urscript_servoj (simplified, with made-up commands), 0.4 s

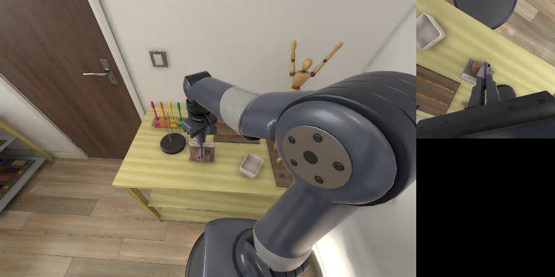R joints -33 16 90 0 74 167, 386 211 210, 0 1 -100, -71 70 0, 6. Torso joints 441. Base. Head 4 50. Camera 17 159 662, 64 4 -76, 7 -100 0
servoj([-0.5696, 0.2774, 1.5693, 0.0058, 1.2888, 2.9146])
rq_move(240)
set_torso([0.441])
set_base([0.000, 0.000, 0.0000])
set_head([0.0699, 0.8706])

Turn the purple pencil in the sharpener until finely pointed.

servoj([-0.5688, 0.2778, 1.5702, 0.0066, 1.2885, 2.9146])
rq_move(217)
set_base([0.000, 0.000, 0.0002])
set_head([0.0699, 0.8681])
